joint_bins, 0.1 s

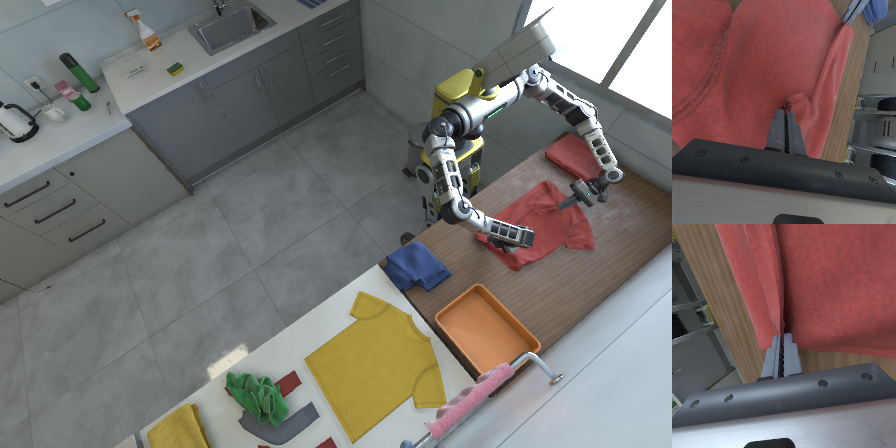R joints 71 30 -103 72 -76 82 -49, 386 -162 37, -50 7 -86, 87 0 -50, 3. L joints 50 37 -66 60 111 -78 122, 456 172 48, -24 -67 -70, -84 -22 50, 2. Torso joints 470. Base. Camera 647 -925 1345, -48 18 -86, 55 82 -14

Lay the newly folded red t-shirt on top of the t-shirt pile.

128 128 128 127 128 129 128 13 130 127 128 126 128 127 128 0 128 128 128 128
